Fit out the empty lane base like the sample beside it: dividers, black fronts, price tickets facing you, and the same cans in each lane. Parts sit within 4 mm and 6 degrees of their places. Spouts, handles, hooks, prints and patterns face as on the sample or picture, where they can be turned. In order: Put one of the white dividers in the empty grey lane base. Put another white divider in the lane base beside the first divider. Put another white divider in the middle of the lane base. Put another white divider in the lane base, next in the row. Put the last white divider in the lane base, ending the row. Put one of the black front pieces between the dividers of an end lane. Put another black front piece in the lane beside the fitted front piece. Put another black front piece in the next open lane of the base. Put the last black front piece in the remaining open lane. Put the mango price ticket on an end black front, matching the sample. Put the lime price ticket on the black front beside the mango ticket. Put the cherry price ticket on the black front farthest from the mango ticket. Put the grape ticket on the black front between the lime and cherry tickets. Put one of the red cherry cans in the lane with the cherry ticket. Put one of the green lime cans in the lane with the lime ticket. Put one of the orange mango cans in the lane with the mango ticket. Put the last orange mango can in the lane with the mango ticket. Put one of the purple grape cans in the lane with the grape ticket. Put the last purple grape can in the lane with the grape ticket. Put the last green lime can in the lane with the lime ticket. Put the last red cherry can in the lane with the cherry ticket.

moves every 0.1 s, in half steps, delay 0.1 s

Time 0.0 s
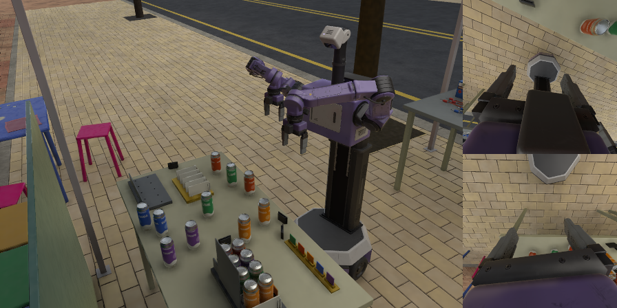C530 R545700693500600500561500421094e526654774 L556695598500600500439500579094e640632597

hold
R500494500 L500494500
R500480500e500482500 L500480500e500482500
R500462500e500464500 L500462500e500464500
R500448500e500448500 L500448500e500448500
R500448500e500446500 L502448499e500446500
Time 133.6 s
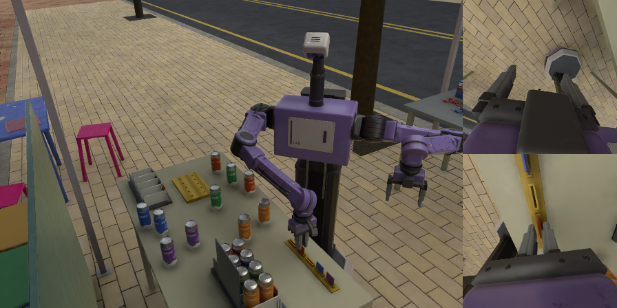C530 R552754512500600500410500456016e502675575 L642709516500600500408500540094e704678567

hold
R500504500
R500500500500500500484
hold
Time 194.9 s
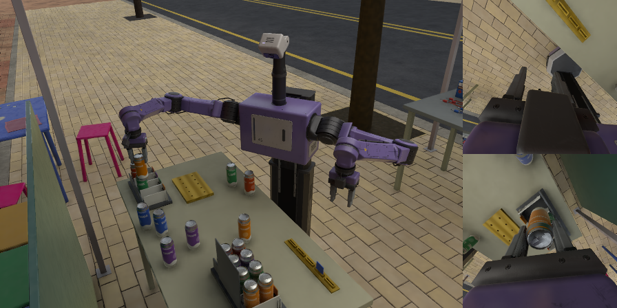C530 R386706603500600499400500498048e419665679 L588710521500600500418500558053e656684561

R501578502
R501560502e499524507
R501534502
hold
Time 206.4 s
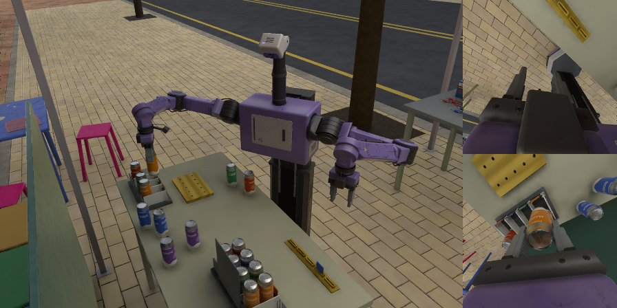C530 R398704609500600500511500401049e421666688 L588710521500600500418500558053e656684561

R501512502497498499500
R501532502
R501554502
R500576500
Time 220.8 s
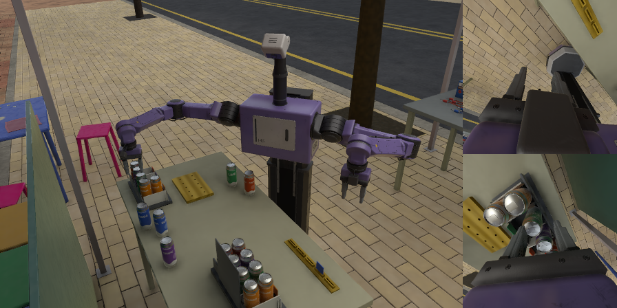C530 R374724614500600500401500488054e419677682 L599710525500600500413500550053e665684574

R502500499 L503500501 B500500575
B500500573
B500500568
B500500560
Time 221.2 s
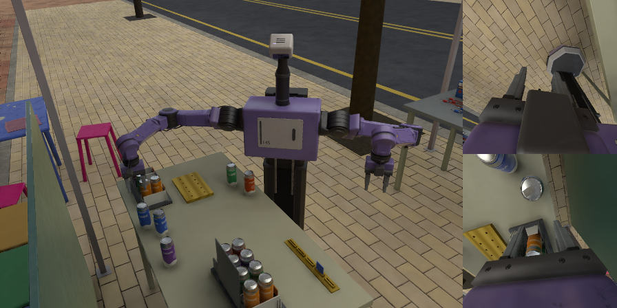C530 R387724574500600500406500465054e415676653 L627710540500600500404500528053e678685600

B500500548
R499500503 L497500499 B500500533
R497500503 B500500517
hold
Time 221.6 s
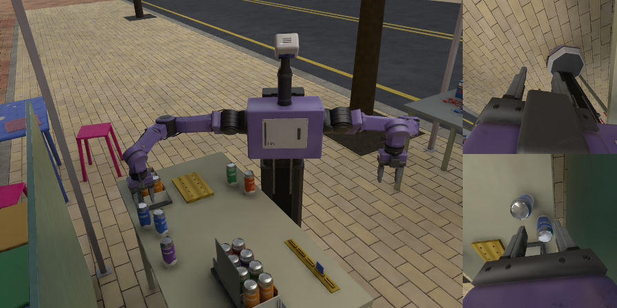C530 R400724551500600500413500452054e415676633 L642710552500600500401500514053e683685619

R495500502 L497498499
hold
L499500498
hold
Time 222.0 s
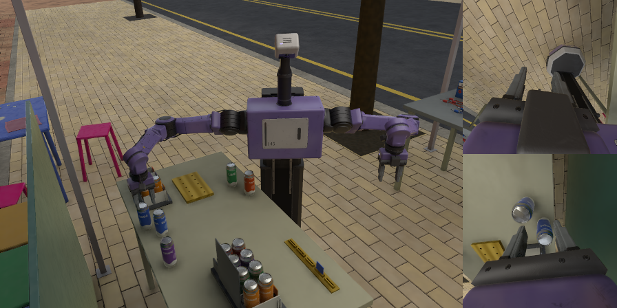C530 R400724550500600500413500451054e416677632 L642710552500600500401500513053e683684620

hold
hold
R507502490500498500518
R514504478500496500500
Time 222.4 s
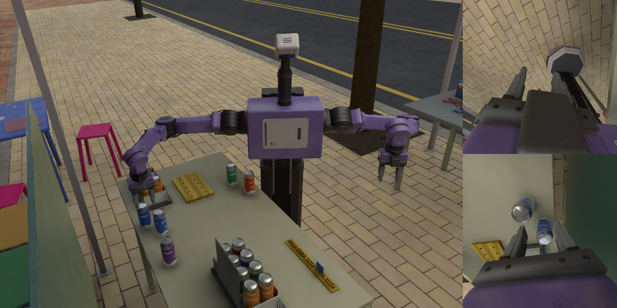C530 R400724550500600500413500451054e415677632 L642710552500600500401500513053e683684620

R529504452500490500500
R544506427500484500500
R560506400500478500500
R573506381500474500500
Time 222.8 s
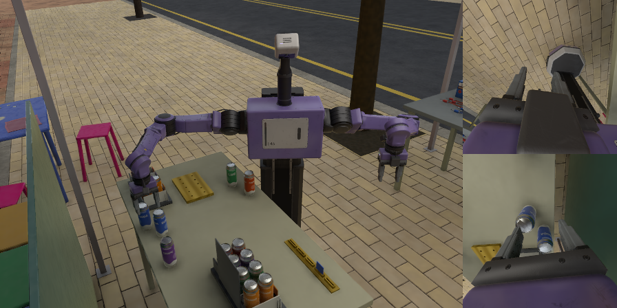C530 R405725541500600500416500446072e416671626 L642710552500600500401500513053e683684620

R582508370500472500500
R583508368497472499500
R576508377497474499500
R565508396497478499500
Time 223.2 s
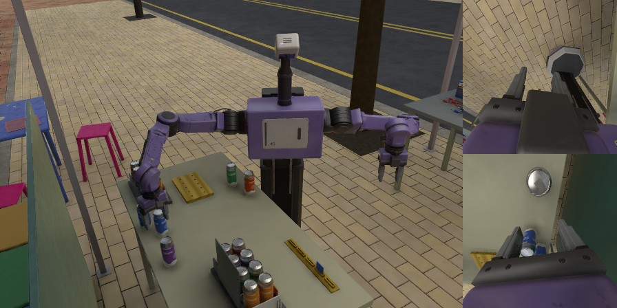C530 R416726523500600501424500435072e423661606 L642710552500600500401500513053e683684620

R548506423497482499500
R533506447
R518504472498494501500
hold
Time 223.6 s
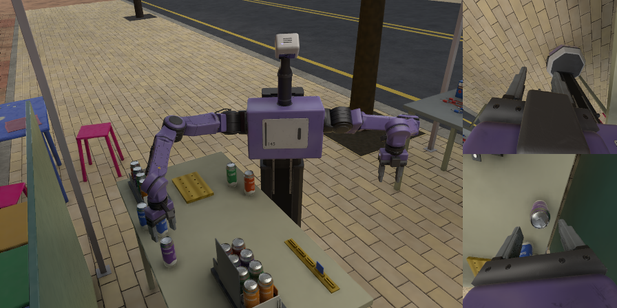C530 R426727507500600500432500426072e431660591 L642710552500600500401500513053e683684620

hold
hold
R500508500499496498500
R502520499499494498500
R502544499
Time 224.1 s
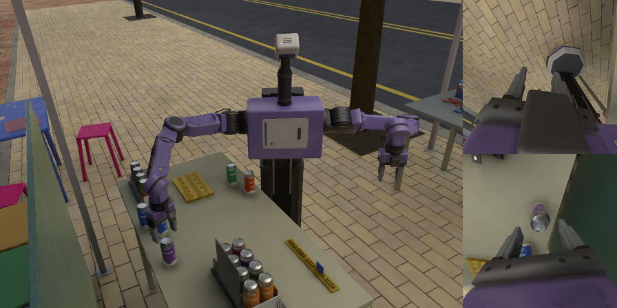C530 R426728507500600500433500426072e432660590 L642710552500600500401500513053e683684620

R502562499
R500570500
R500564500
R500542500
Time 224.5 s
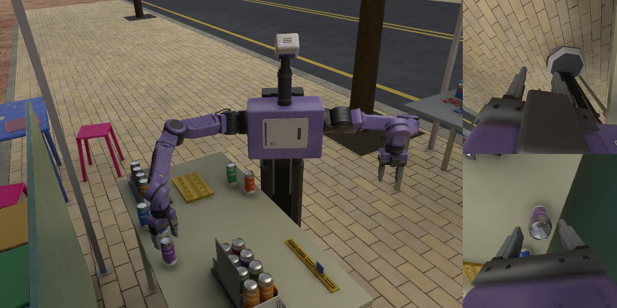C530 R426736506500600500435500424072e432664588 L642710552500600500401500513053e683684620

hold
R500504500500500500500
R500500500500500500492
hold
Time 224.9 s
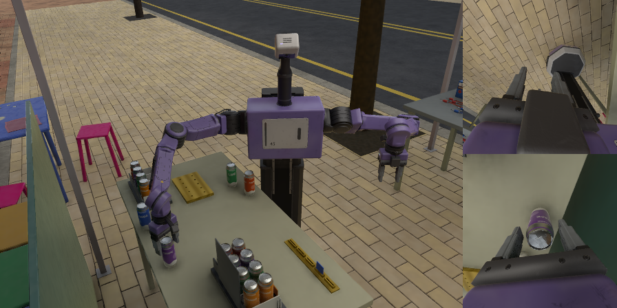C530 R426742506500600500435500424072e432666588 L642710552500600500401500513053e683684620

R500500500500500500492
hold
R501500502500500500492
hold
